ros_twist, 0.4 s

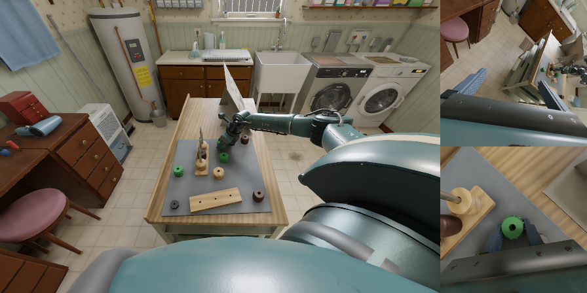R 582 -359 28, 42 20 -89, 44 -90 1, 43. L 355 413 347, 65 -41 -64, -23 -91 35, 110. Base. Head -32 44. Camera 98 -44 572, 61 -38 -70, -54 -84 0

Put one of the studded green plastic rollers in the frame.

right_twist: {linear: {x: 0.000, y: 0.001, z: 0.000}, angular: {x: 0.00, y: 0.00, z: 0.00}}
right_gripper: {position: 0.036}
left_twist: {linear: {x: 0.000, y: 0.000, z: 0.000}, angular: {x: 0.00, y: 0.00, z: 0.00}}
left_gripper: {position: 0.110}
cmd_vel: {linear: {x: 0.000, y: 0.000}, angular: {z: 0.000}}
head: {pan: 0.00, tilt: 0.00}
